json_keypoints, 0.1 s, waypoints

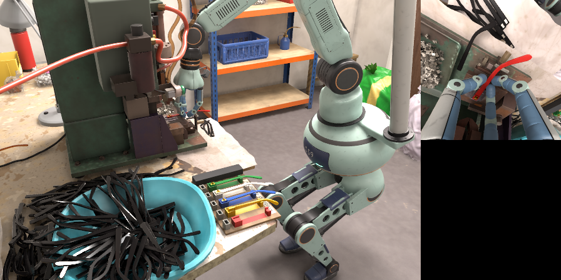R 496 -103 86, 13 0 -99, 1 100 0, 9, tips 0 -17 148, 8 5 147, -10 5 146. Base. Camera 848 926 593, -34 -80 -49, -92 40 -3
{"arm": {"points": [480.5, -103.2, 205.4, 496.3, -118.0, 86.5, 496.7, -88.7, 86.5], "thumb": [0.0, -17.0, 148.0], "index": [8.3, 4.9, 146.5], "middle": [-10.0, 5.4, 146.4]}, "base": [0.0, 0.0, 0.000]}

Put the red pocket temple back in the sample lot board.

{"arm": {"points": [464.4, -101.0, 215.6, 480.3, -114.3, 96.7, 480.6, -88.0, 96.6], "thumb": [0.0, -15.0, 147.3], "index": [8.9, 4.7, 146.9], "middle": [-8.8, 3.3, 146.4]}, "base": [0.3, -0.2, 0.000]}
